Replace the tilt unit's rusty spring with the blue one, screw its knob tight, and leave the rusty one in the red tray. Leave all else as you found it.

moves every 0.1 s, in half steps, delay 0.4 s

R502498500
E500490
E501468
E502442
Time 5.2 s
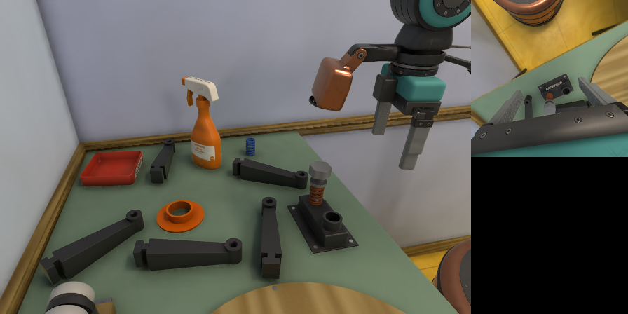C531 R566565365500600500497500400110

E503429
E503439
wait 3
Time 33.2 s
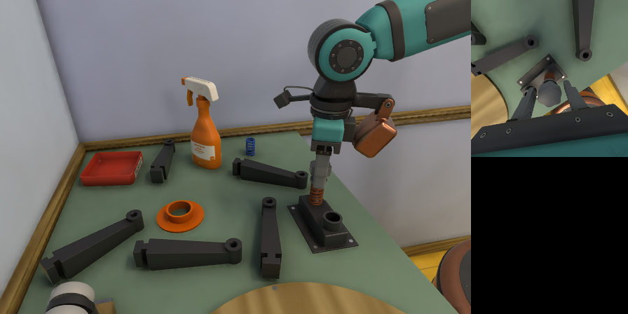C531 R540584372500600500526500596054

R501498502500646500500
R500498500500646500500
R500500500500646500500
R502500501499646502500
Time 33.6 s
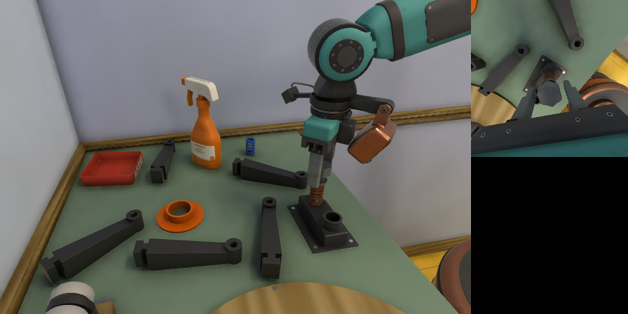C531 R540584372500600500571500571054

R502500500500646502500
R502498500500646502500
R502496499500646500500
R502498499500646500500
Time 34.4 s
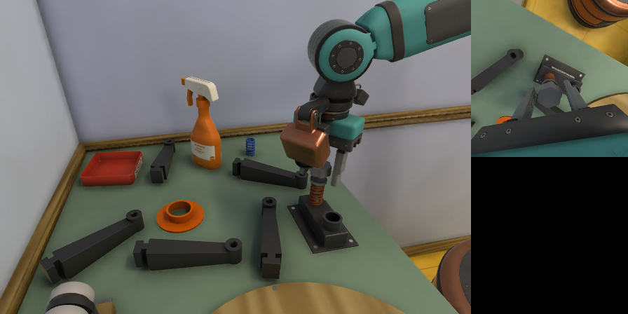C531 R540584372500600500554500416054

R502498500500646500500
R502496499500646500500
R502498499500646500500
R502498499502644499500
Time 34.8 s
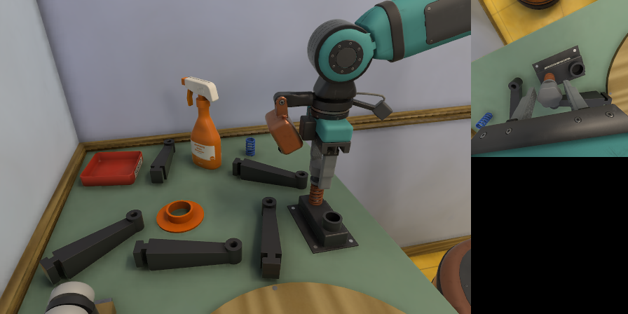C531 R540584373500600500484500401054

R501498498503644500500
R502498501502646501500
R502498501500646500500
R502498500500646500500
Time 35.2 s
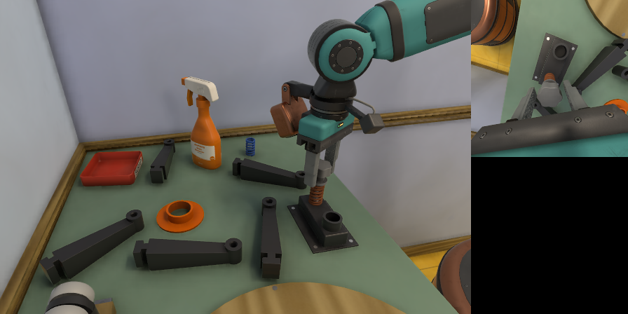C531 R540584373500600499416500446054

R502498500500646500500
R502498499500646500500
R502496499500646500500
R501496501500632500500
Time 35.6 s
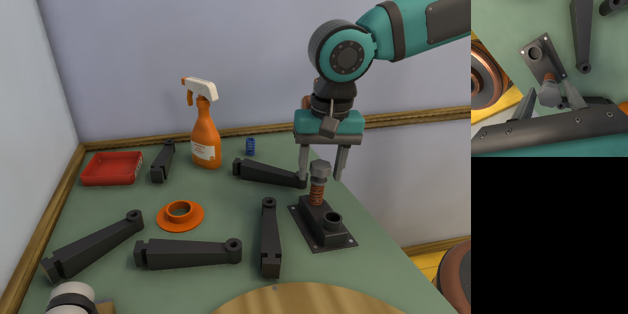C531 R540584373500600500403500525054

R500498500500590500500
R502498501500546500500
hold
R502498500500502500460
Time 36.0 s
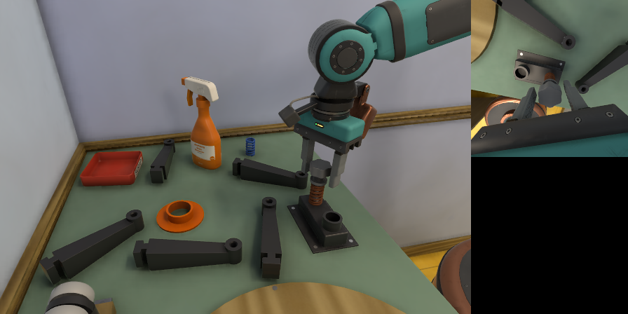C531 R540584372500600500454500589054

R502498500500500500460
R502498500500500500460
R502498500500500500490
R502498500500486500490
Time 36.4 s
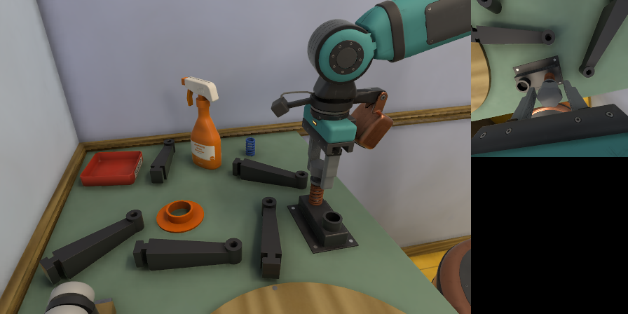C531 R540584373500600500482500598054

R502496500500444500490
R502496500500400500500
R502496499500368500500
R503494499500356500500
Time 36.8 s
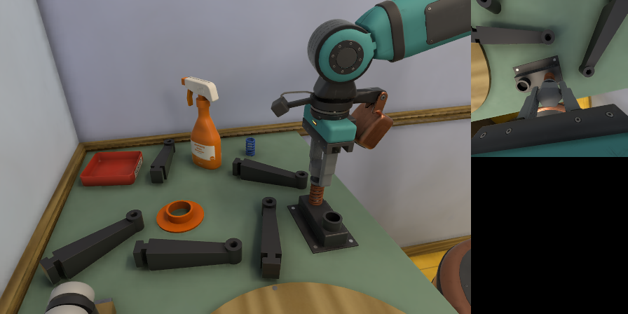C531 R540584373500600500481500598039

R501494498500354500500
R501494499500354500500
R502492499500354500500
R502492499500354500500
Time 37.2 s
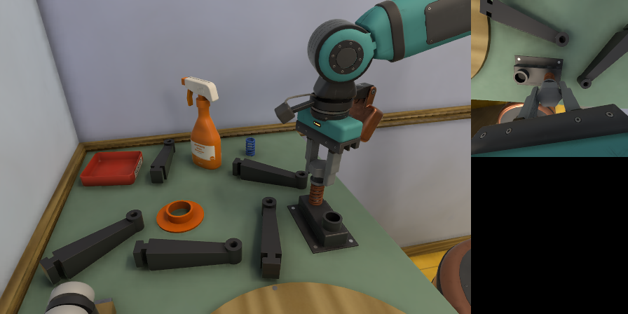C531 R540584373500600500434500575039

R502492500500354500500
R502492498500354500500
R503492499500354500500
R503492499500354500500
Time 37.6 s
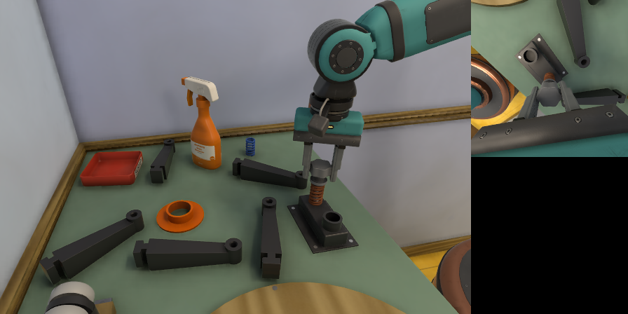C531 R540584373500600500400500491039

R503492500500354500500
R503492500500354500500
R504492498500354500500
R504492499500354500500
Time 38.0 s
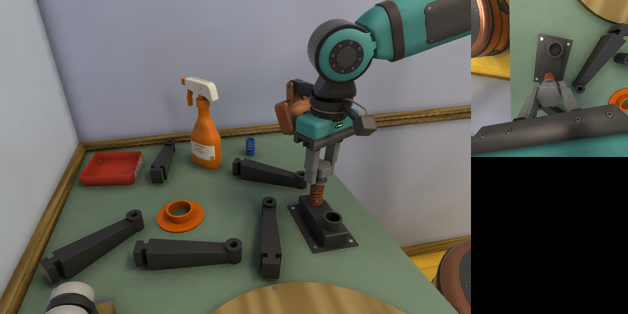C531 R540584373500600500432500427039

R504492500500354500500
R504492499500354500500
R503492499500354500500
R503492500500354500500
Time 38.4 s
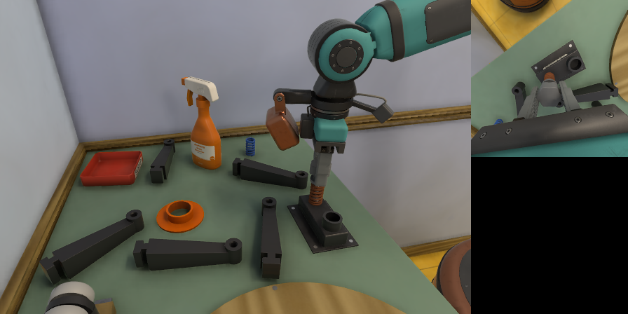C531 R540584372500600500509500400039

R503492500500354500500
R503492501500354500500
R503492501500354500500
R502492500500354500500
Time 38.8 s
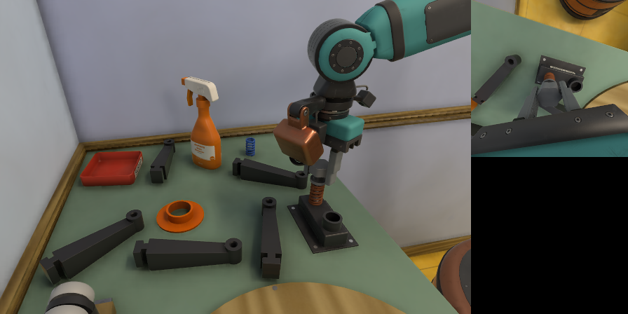C531 R540584372500600500580500440039

R502492500500354500500
R502492501500354500500
R502492501500354500500
R503492500500368500500
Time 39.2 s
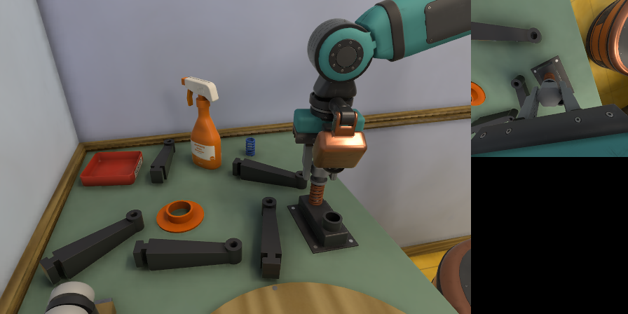C531 R540584372500600500596500529039

R503492500500410500500
R502492499500454500500
hold
hold
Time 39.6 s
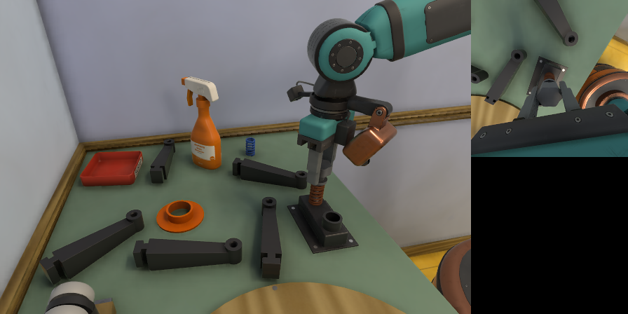C531 R540584372500600500552500585039

hold
R502498500
hold
hold
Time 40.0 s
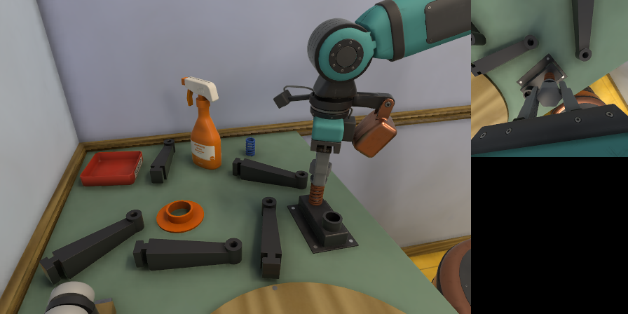C531 R540584372500600500525500597039

hold
hold
R502498500500500500515
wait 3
R502496500500524500500
R502494500500570500500
R502494499500612500500
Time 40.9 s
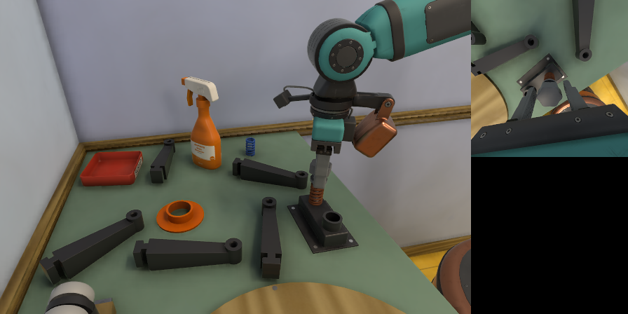C531 R540584372500600500525500597054

R500496500500638500500
R501498502500644500500
R501500501500646500500
R502500501500646500500
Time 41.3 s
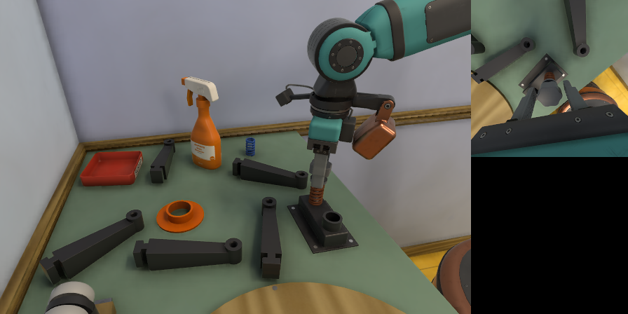C531 R540583372501600500552500585054

R503500499499646502500
R502498500500646502500
R502498500500646502500
R502496500500646500500
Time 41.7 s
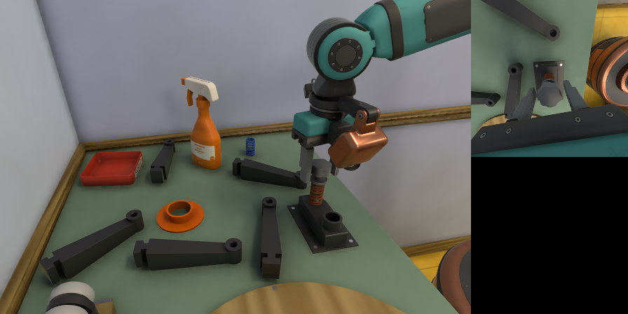C531 R540584373501600500598499519054

R502498499500646500500
R502498499500646500500
R503498500500644500500
R502498501500644500500
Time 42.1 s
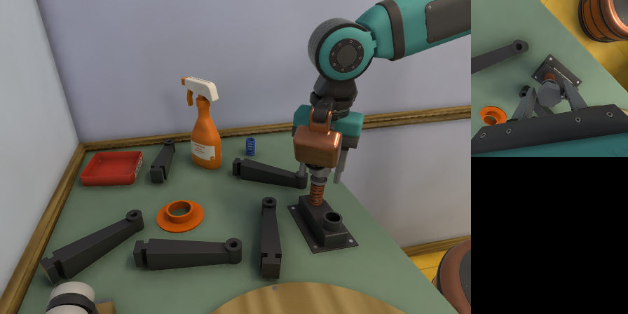C531 R540584373500600500580500440054

R502498501500646500500
R502498500500646500500
R502498500502646500500
R502496499502646499500
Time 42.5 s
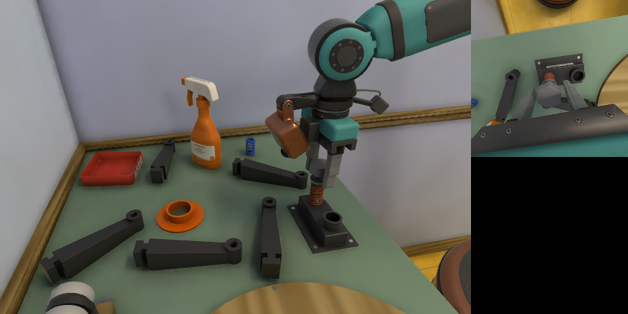C531 R540584372500600500510500400054

R502496499500646500500
R501498499500646500500
R503498500500646500500
R502498501500646500500
